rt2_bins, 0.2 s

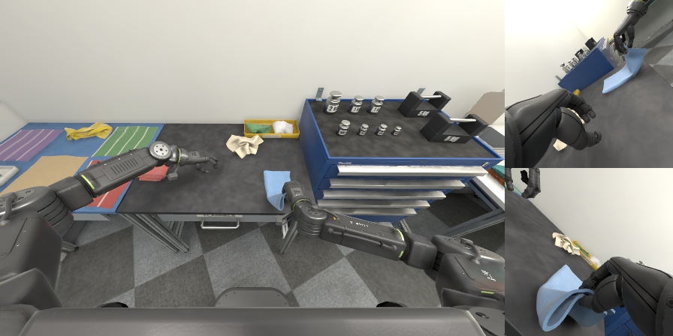R 466 -127 893, 41 4 -91, 91 9 41, 2, tips 11 28 105, 20 41 105, 5 44 105, -8 36 47, -18 35 43. L 568 171 913, 13 -28 -95, -40 87 -30, 22, tips 13 -22 104, 20 -57 105, 5 -57 105, -8 -34 55, -18 -33 50. Base. Head 0 50. Camera 130 0 1446, 64 0 -77, 0 -100 0

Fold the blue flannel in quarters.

0 145 128 135 127 141 125 254 128 128 128 128 128 128 128 128 128 128 128 128 128 128 128 128 128 128 128 128 128 186 128 128 128 128 128 128 128 128 128 128 128 128 128 128 128 128 128 128 128 128
